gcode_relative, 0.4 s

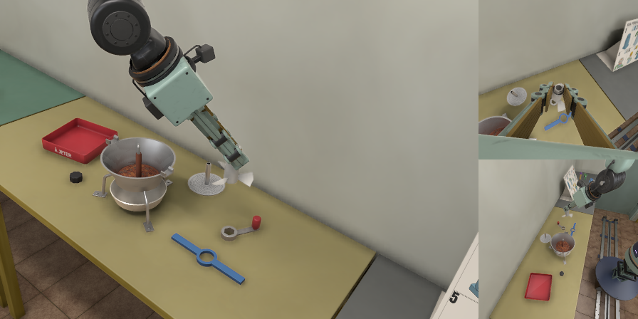R 690 -68 238, 54 -33 -78, -54 -84 -1, 28. Camera 71 -470 714, 71 44 -55, 59 -80 12

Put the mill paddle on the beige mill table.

G91 G1 X12.5 Y-71.6 Z-58.1 A0.1 B-0.1 C-1.7 S0.1
